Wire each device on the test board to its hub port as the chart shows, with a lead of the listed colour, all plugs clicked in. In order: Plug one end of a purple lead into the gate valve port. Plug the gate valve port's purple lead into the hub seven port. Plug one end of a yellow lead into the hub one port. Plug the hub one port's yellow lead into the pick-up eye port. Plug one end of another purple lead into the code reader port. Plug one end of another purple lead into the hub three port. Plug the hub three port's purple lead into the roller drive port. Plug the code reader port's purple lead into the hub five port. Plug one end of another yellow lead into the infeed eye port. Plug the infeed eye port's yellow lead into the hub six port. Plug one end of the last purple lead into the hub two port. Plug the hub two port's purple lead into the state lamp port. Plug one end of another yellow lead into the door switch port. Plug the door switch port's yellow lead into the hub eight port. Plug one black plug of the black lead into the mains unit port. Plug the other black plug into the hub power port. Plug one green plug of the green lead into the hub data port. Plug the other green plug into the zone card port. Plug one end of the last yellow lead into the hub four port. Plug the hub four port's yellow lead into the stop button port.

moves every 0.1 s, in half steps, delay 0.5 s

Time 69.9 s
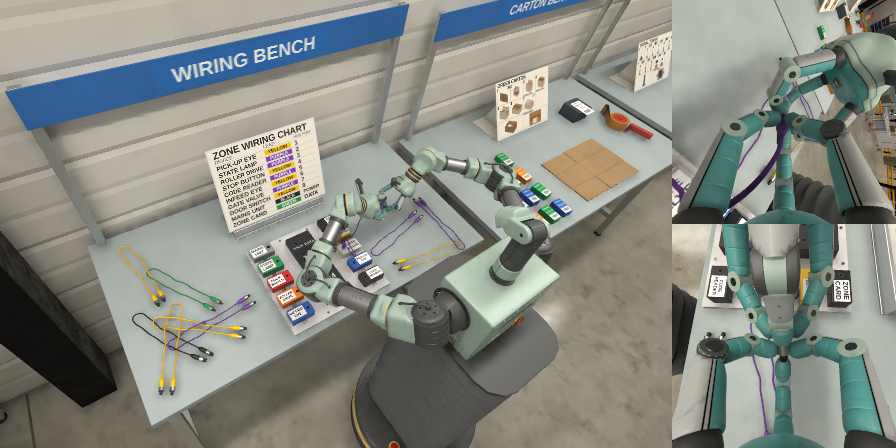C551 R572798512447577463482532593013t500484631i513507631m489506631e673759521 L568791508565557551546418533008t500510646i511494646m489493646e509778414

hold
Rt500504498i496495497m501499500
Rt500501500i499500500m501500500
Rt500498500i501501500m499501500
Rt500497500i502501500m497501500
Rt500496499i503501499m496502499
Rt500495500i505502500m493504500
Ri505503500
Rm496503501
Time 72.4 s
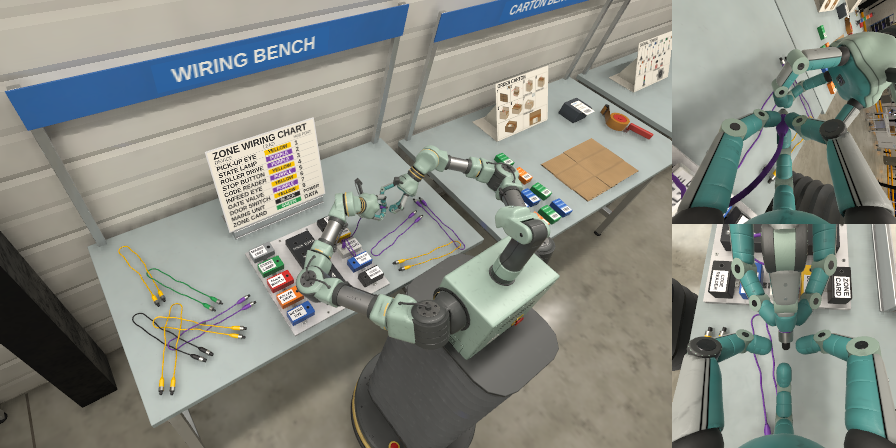C551 R577797512449579465480529594033t500475632i521512633m479512633e676758521 L567790507564557551546418534008t500510646i511494646m489494646e508777413

R535582375550430460500t500499500 L401498454411412485500
R530596399544434460500 L403498454415406488500
R523586425534446467500 L403498454419402492500
R517562452522464476500 L405498453425398496500
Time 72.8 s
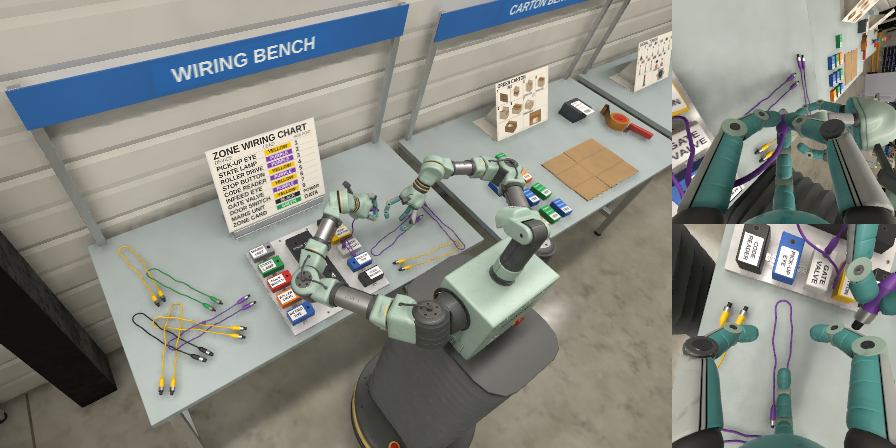C551 R584799496466590475460510591069t500457645i537521645m463521645e675752522 L557788502558566547532428562008t500510646i511494646m489494646e504773410

R511534474512480486500 L405498453428394499500
R506514489 L405498455434390503500
L405498455438388506500
L405500455444386510500
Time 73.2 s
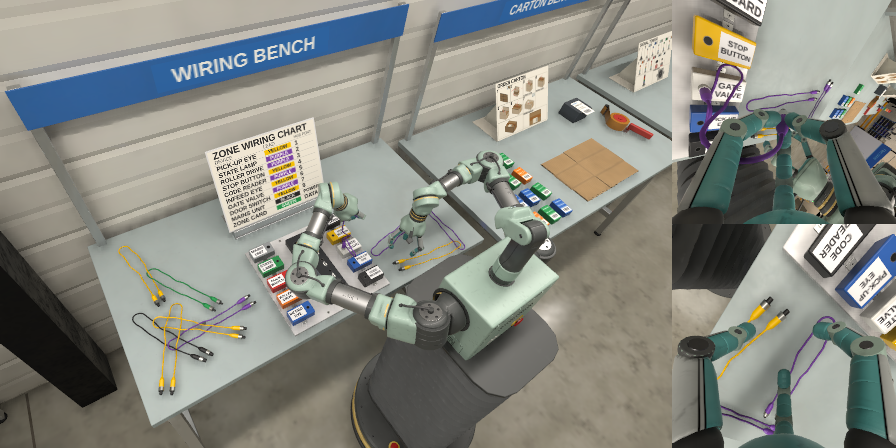C551 R590814477494600495428499570074t500456646i539522647m461523646e650745520 L539789494543583535484469594008t500510646i511494646m489494646e499761407

L405500455448384515500
L405500455454384519500e503468507
R501498497 L411506457462390522500e504476509
L419518462470406521500
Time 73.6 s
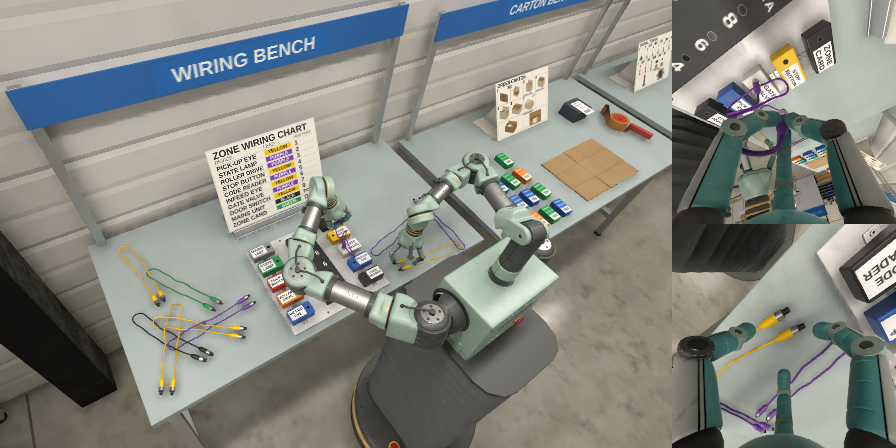C551 R591819474500600500422500563074t500456646i539522647m461523646e644745518 L524789486527594522434501575008t500510646i511494646m489494646e498752406

L435538469479428517500
L451558477488456512500
L469572483
L482576488497492503500
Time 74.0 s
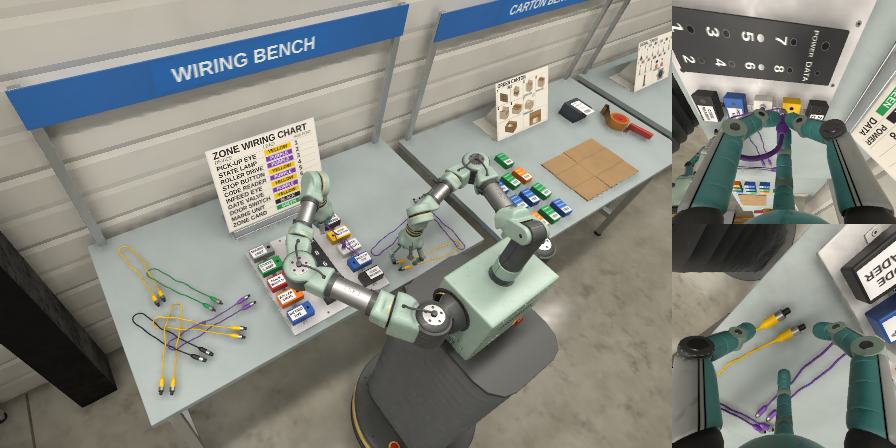C551 R591819474500600500422500563074t500456646i539522647m461523646e644746518 L508790479510599508403508522008t500510646i511494646m488494646e498746405

L492568492
L498550494
L501530497
hold
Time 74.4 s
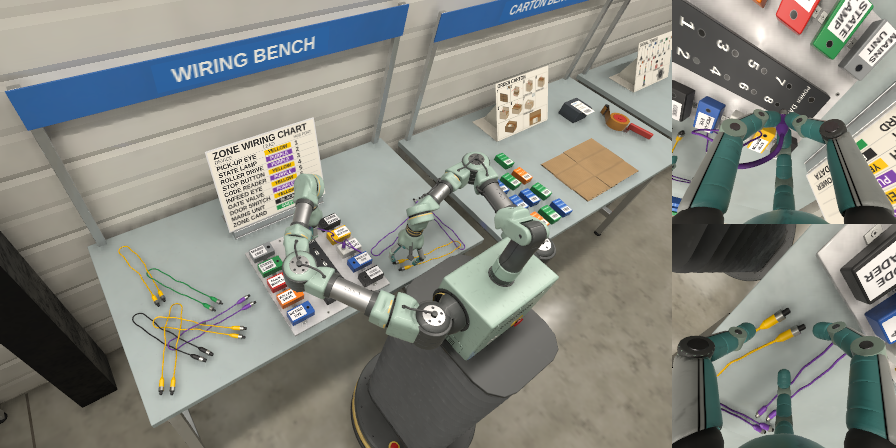C551 R591819474500600500422500563074t500456646i539522647m461523646e643746518 L499798475501600500400501490008t500510646i511494646m488494646e497749404

hold
hold
hold
hold
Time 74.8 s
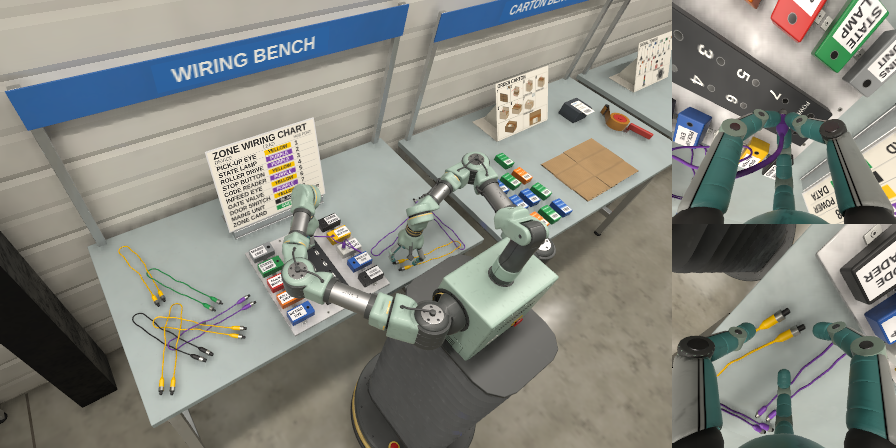C551 R591819474500600500422500563074t500456646i539522647m461523646e643746518 L498807474500600500401500489008t500510646i511494646m488494646e497753404

hold
hold
hold
hold
R504498500 L504496500
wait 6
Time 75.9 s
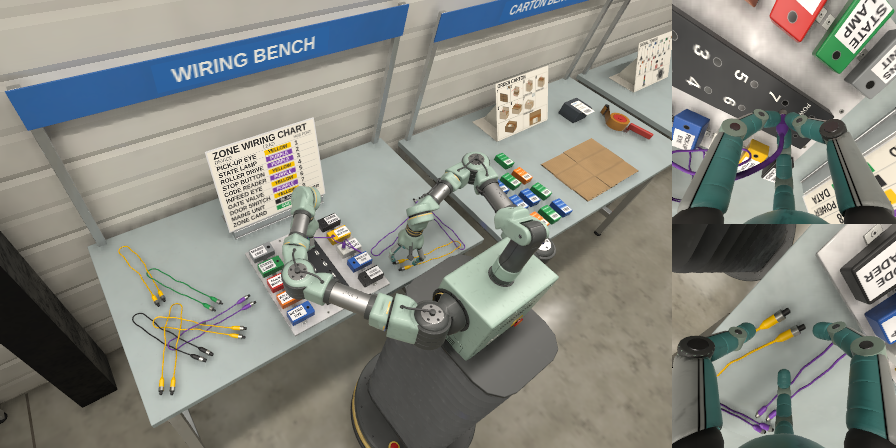C551 R591819474500600500422500563074t500456646i539522647m461523646e644746518 L498808474500600500401500489008t500510646i511494646m488494646e497755404

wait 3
R502500495 L502498499
R504504488500498500500 L501502497
R502510469500496500500 L499506498
R503518451500494500500 L498512496
R503526440500494500500 L498516496
R503534438500492500500 L498520496
R504538453 L499522498
R504542468 L500522500
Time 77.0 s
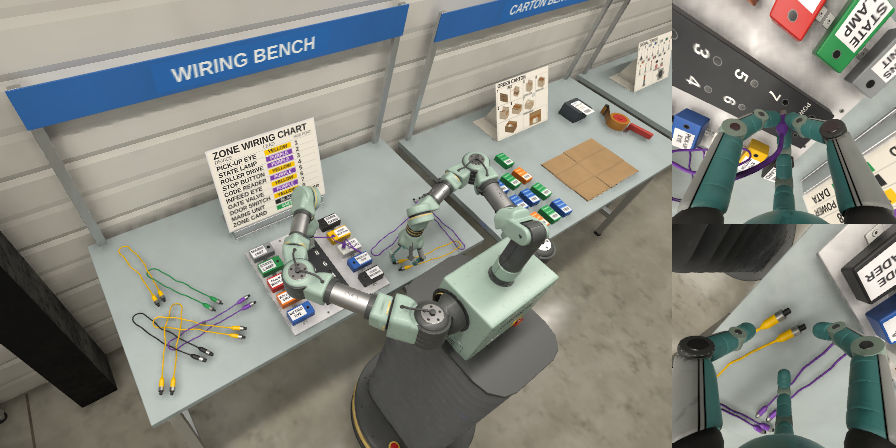C551 R591819474500600500422500563074t500456646i539522647m461523646e643746518 L498808474500600500401500489008t500510646i511494646m488494646e497755404

R502538484 L502522499
R502532495500498500500 L504520500
R500520506 L504520498
R499512518 L504520498
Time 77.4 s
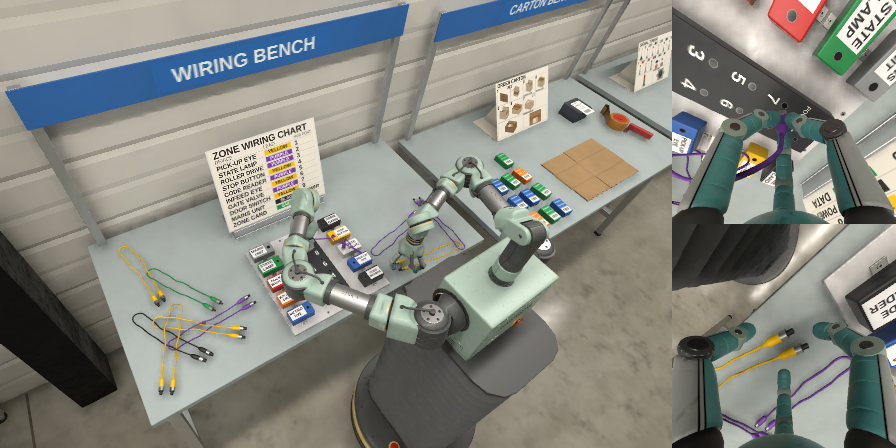C551 R592823465500600500420500560074t500456646i539522647m461523646e636751516 L497811474500600500401500489008t500510646i511494646m488494646e497757403

R497506525 L504522498
R497502529 L502522499
R497498525 L502520499
R499498518
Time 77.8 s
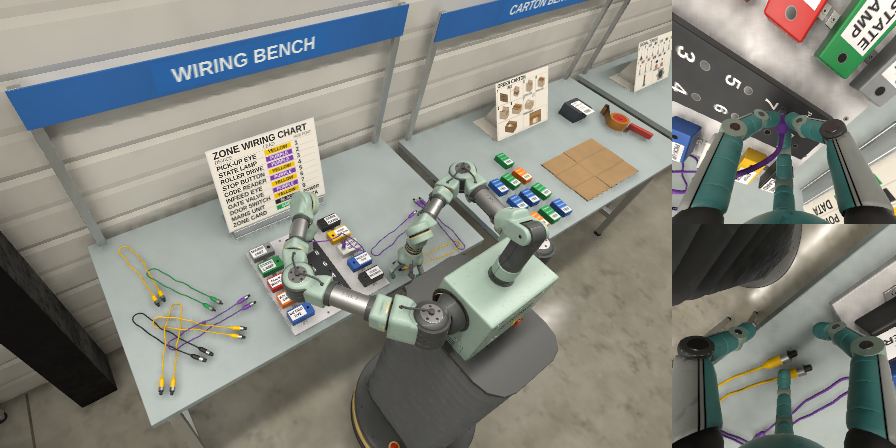C551 R592829462500600500419500559074t500456646i539522647m461523646e635754515 L497815474500600500401500489008t500510646i511494646m488494646e497759403

L503518497
hold
hold
Rt500505495i496498496m504498496
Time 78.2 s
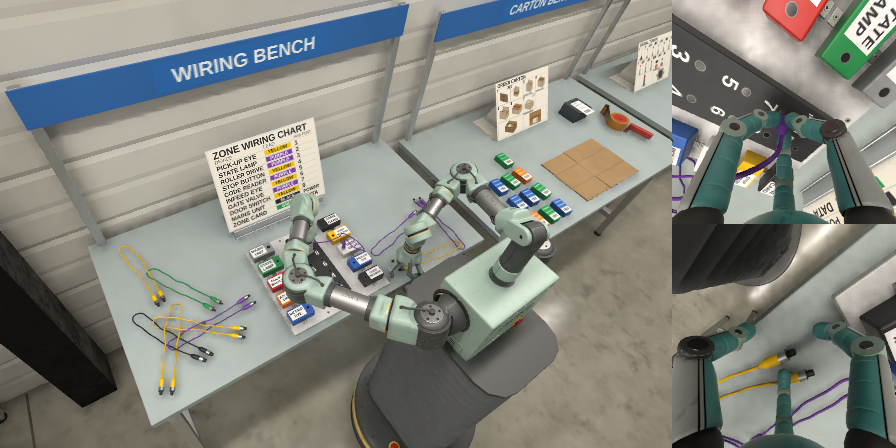C551 R591831466500600500419500559073t500456646i539522647m461523646e637754516 L497816474500600500401500489008t500510646i511494645m488494645e498760403

Rt500509491i490494487m510494487
Rt500512488i489494487m511494487
Rt500512491i490494491m510494491
Ri491495497m509494497
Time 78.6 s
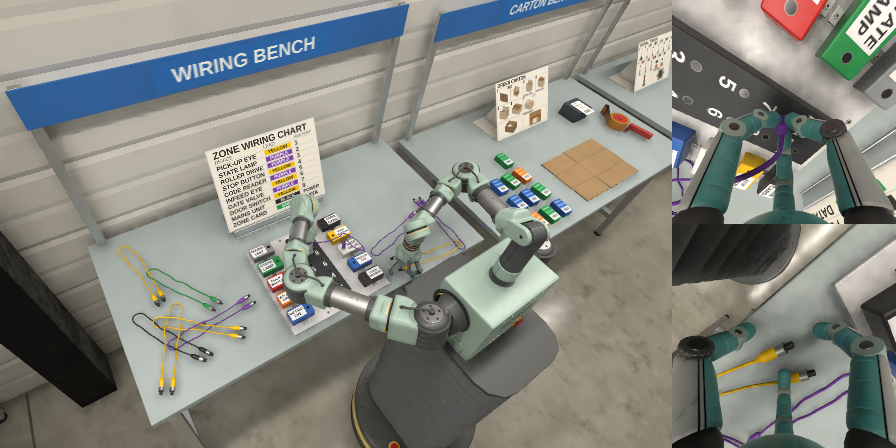C551 R591831468500600500419500559073t500456646i539522647m461523646e638754516 L497817474500600500401500489008t500509646i511494645m488494645e498760403

Ri493496499m507496499
Rt500502499
Rt500504499
Rt500495501i497498498m503498498
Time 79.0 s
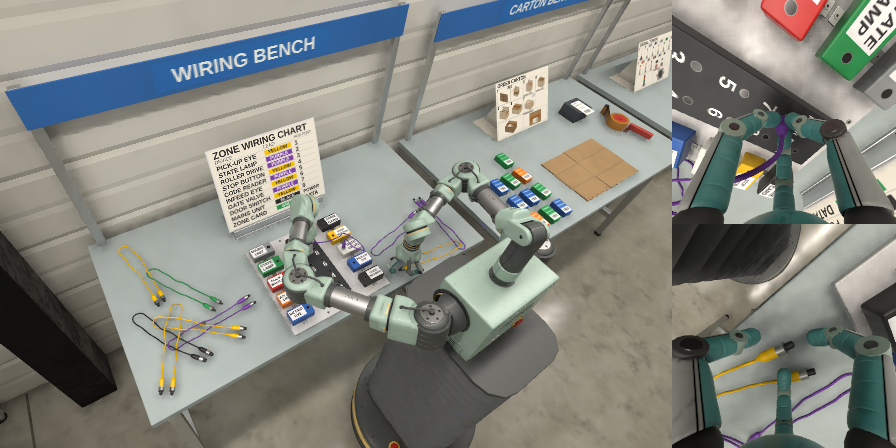C551 R591831468500600500419500559049t500467636i528516635m472516635e638754516 L497817474500600500401500489008t500510646i511494645m488494645e498760403

Rt500502498i493496496m507496496
Rt500502499i498499499m502499499
R500500500t500508497i496498498m504498498
Rt500503501i504502502m496502502
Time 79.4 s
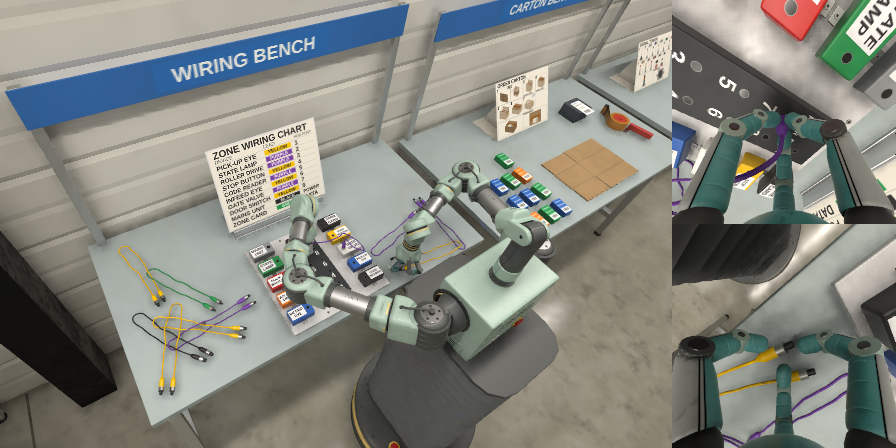C551 R591831468500600500419500559034t500473633i521512633m479512633e638754516 L497817474500600500401500489008t500510646i511494645m488494645e498760403

hold
R502500499
R502500499
R502502499
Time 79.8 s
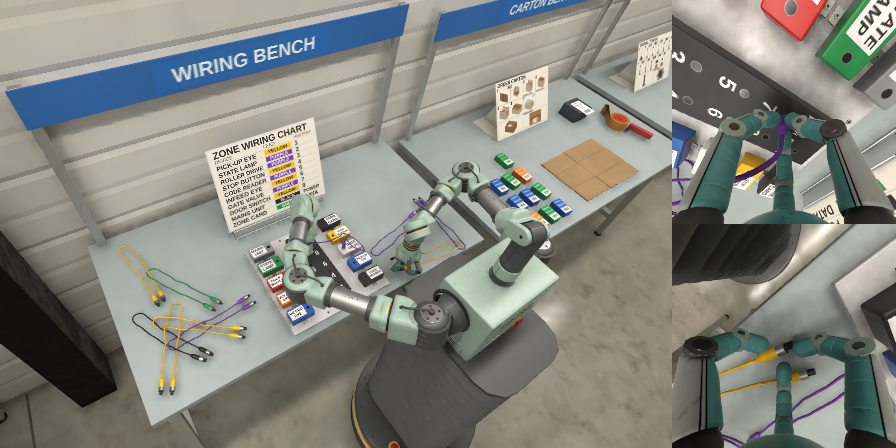C551 R591831468500600500419500559026t500474632i516509630m484509630e638754516 L497817474500600500401500489008t500510646i511494645m488494645e498760403

hold
hold
R502500499
R502500499
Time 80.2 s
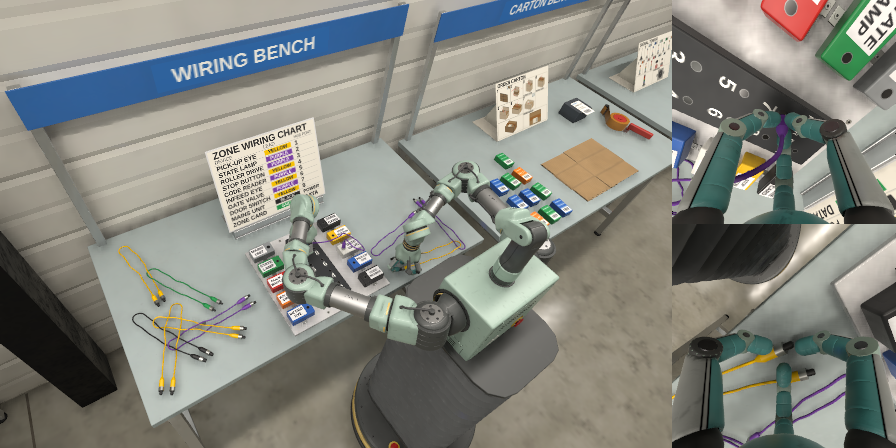C551 R591831468500600500419500559029t500477633i520511632m480511632e638754516 L497817474500600500401500489008t500510646i511494645m488494645e498760403

R502502499
R502506499
R500510500
R501514502
R501514502
Lt500483491i481512488
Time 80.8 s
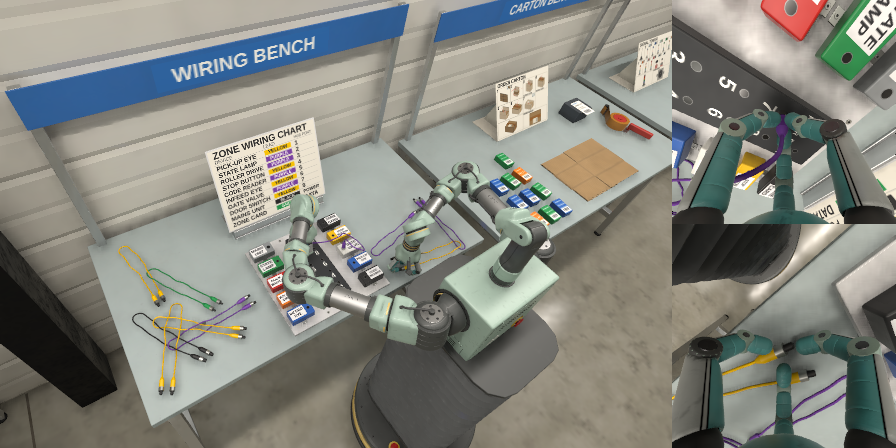C551 R591832468500600500419500559030t500477633i520511632m480511632e638754516 L497817474500600500401500489008t500510646i511494645m488494645e498760403

hold
hold
Rt500505500i497498500m503498500
Rt500506500i496498500m504498500
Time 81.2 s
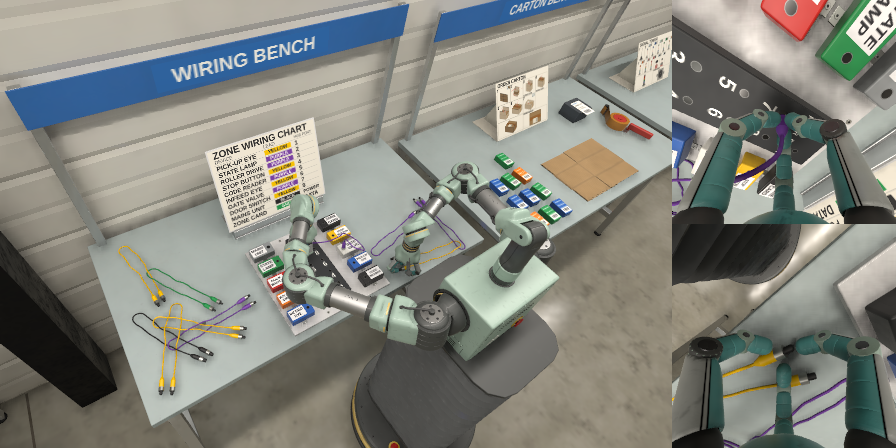C551 R591833468500600500419500559030t500477633i520511632m480511632e638756516 L497817474500600500401500489008t500510646i511494645m488494645e498760403

Lm521510487
Rt500503500i496498500m504498500
Rt500501499i497498499m503498499
Rt500504497i493496496m507496496
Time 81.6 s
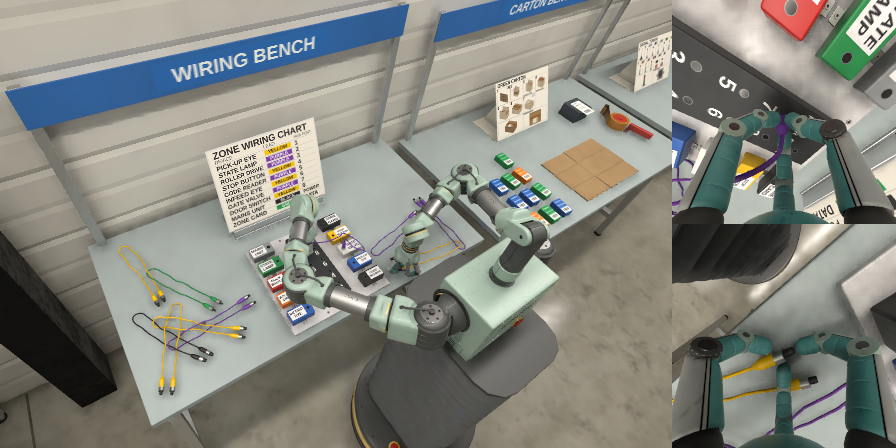C551 R591834468500600500419500559029t500477633i520511632m480511632e638756516 L497817474500600500401500489008t500509646i511494645m488494645e498760403

Rt500506496i491495494m509495494
hold
Rt500506497i494497497m507495496
Ri496498498m506494496
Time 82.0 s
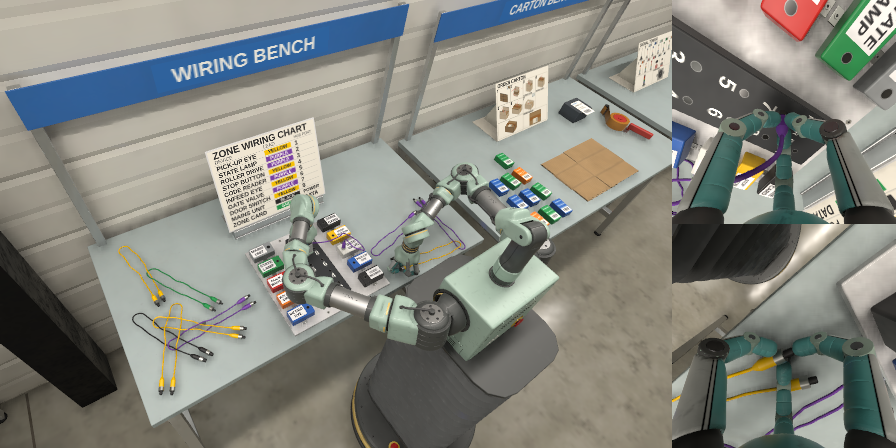C551 R591834468500600500419500559019t500483633i516509632m484509632e638756516 L497817474500600500401500489008t500509646i511494646m489493645e498760403

hold
R502490499t500504498i497498499m505495497
R502478499i498499499m504495497
R502460499t500503499i499499500m503495498
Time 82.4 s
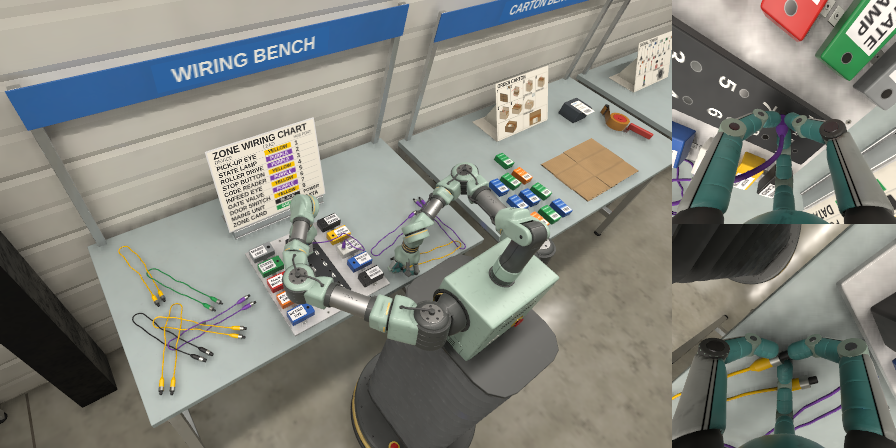C551 R591834468500600500419500559013t500485631i512507630m487509631e638756516 L497817474500600500401500489008t500509646i511494646m489493645e498760403

R502450499t500504498i498498499m503494497
R502454499t500507496i494496496m507492494
R500464500m507493494
Ri495497497
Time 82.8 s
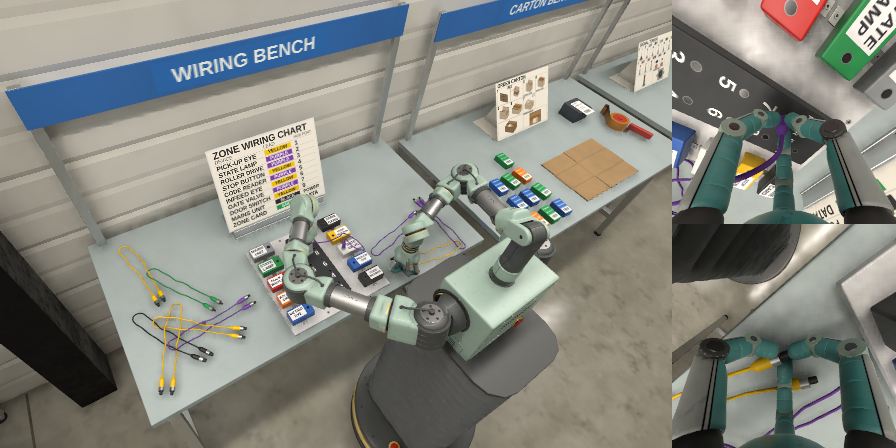C551 R591834468500600500419500559013t500485632i512507631m487509631e638756516 L497817474500600500401500489008t500509646i511494646m489493645e498760403

R500488500
R502494499m508492493
hold
hold
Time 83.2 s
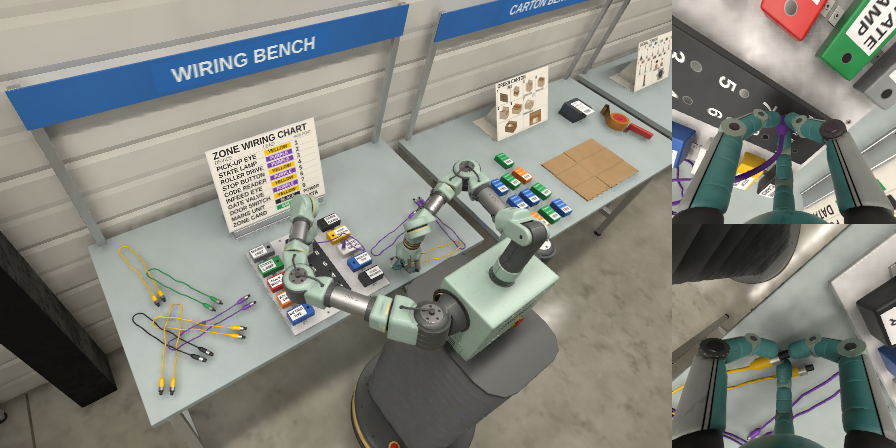C551 R591827468500600500419500559013t500485632i511506631m487508632e638751516 L497817474500600500401500489008t500509646i511494646m489493645e498760403

L506508498
L504506498
L504500498
Rt500508495i495497497m508491492 L505494496
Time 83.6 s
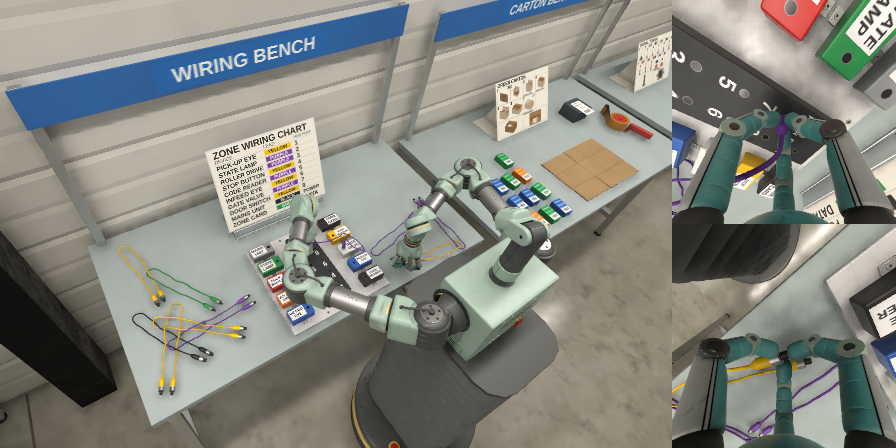C551 R591826468500600500419500559013t500485632i511506631m487508632e638750516 L497817474500600500401500489008t500509646i511494646m489493645e498760403

L506490498
L506488498
L506488498
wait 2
L504488498
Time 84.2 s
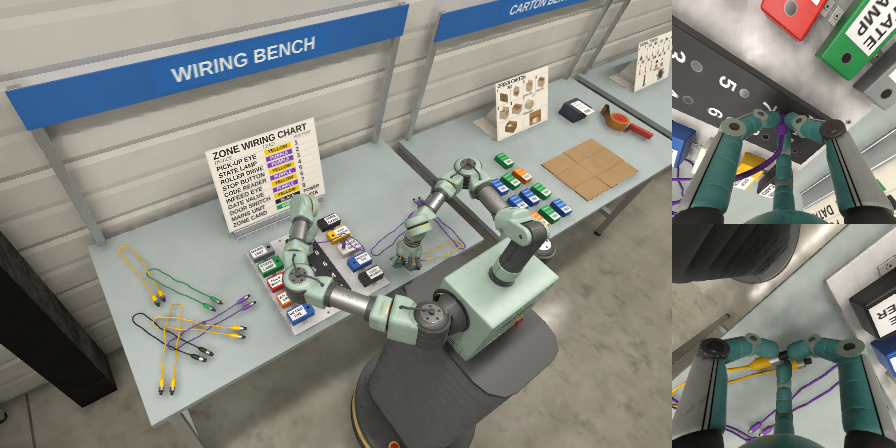C551 R591826468500600500419500559013t500485632i511506631m487508632e638750516 L497817474500600500401500489008t500509646i511493646m489493646e498760403

Ri496497498m508490492
hold
L504490498
hold
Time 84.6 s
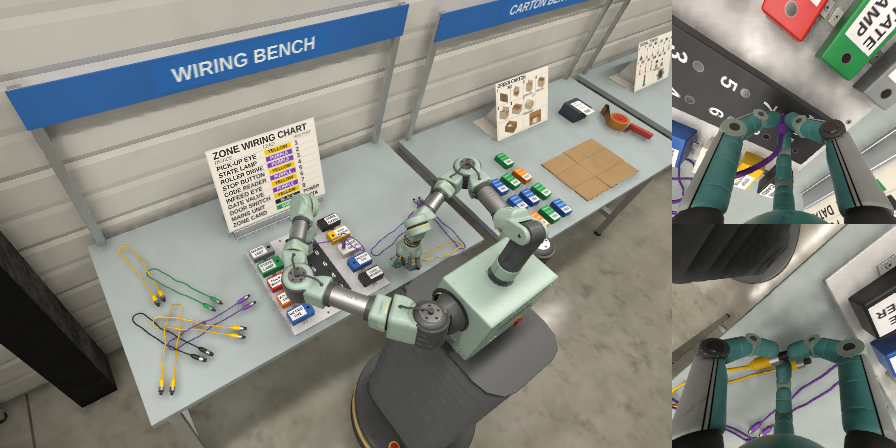C551 R590826468500600500419500559013t500485632i511506631m486508632e638750516 L497817474500600500401500489008t500509646i511493646m488493646e498760403

Ri498498499m507491493 Lt500487492i484509490m516508490
R507492501503500501500 Lt500496498i494503497m506503497
R512482508506500500500 Lt500501500i501500500m499500500
R524460522514500498500 Lt500502500i502499500m498499500
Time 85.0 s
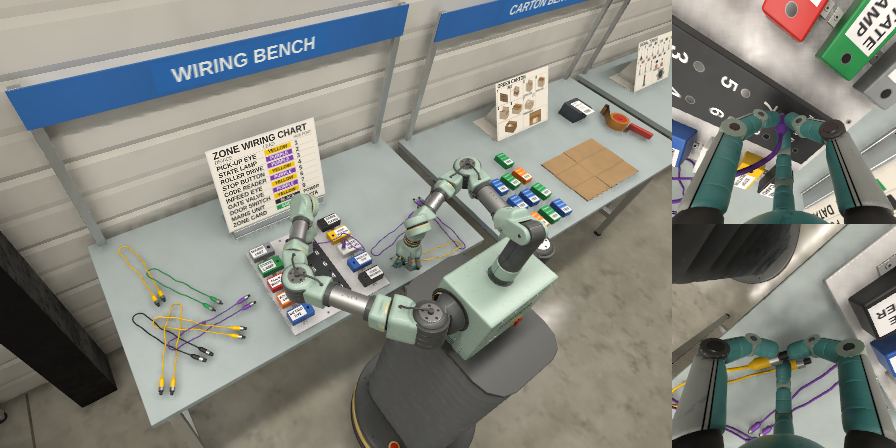C551 R590826468500600500419500559013t500485632i511506631m486507632e638750516 L497817474500600500401500489008t500509646i512493646m488493646e498760403

R537438537524500496500 Lt500503500i503499500m498498500
R549416551533500495500e517410499 Lt500504500i503498500m497498500
R559402558538500493500 Lt500509500i505497500m494497500
R563394563543500493500 L502498499i503498500m496498500
